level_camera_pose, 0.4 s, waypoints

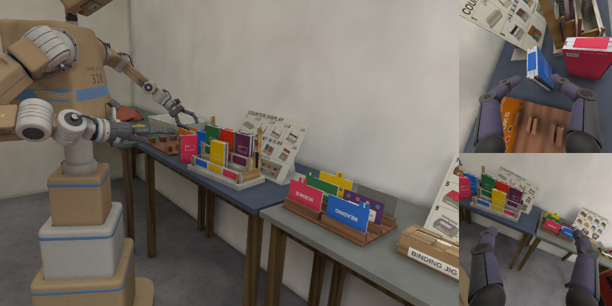R -200 219 913, 73 20 66, 68 -35 -65, 126, tips 0 -74 146, 0 74 147. L -184 345 1721, 77 58 -26, -55 42 -72, 50, tips 0 34 146, 0 -33 146. Base. Camera 506, 1 28 96, 100 -5 0
R450555478573520566568465435126t500500500i500500500 L454586680577558474445542428050t500500500i500500500 B500500500

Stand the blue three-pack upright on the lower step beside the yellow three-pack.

L469597675577558474445542428049
